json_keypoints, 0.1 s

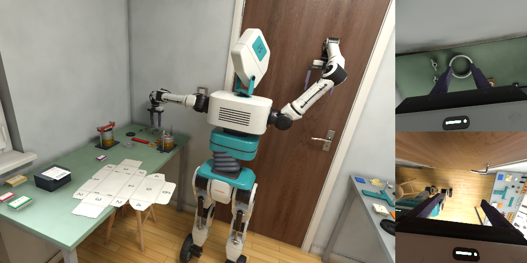R 332 -387 1357, 0 0 -100, 0 -100 0, 128. L 338 748 876, 8 0 -100, 6 -100 0, 58. Base. Camera -1176 -250 1566, 86 35 -38, 40 -91 9
{"right": {"points": [332.7, -387.1, 1476.9, 332.6, -312.7, 1357.1, 332.2, -460.7, 1356.7]}, "left": {"points": [328.7, 748.1, 995.5, 340.2, 709.6, 875.9, 335.7, 787.2, 875.7]}, "base": [0.0, 0.0, 0.000]}

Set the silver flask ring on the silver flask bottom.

{"right": {"points": [329.9, -385.5, 1477.9, 330.0, -311.4, 1358.0, 329.7, -459.4, 1357.8]}, "left": {"points": [323.2, 748.4, 996.4, 335.7, 710.2, 876.8, 331.1, 787.9, 876.8]}, "base": [-0.8, 0.3, 0.002]}
